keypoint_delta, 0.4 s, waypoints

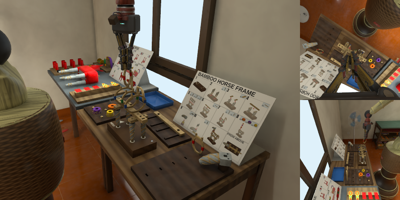R -82 227 813, 0 100 -1, -92 1 38, 5. Base. Camera 1320, 1 42 91, 100 -2 0

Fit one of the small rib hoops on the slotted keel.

R462499590491501497509500506 B500500500
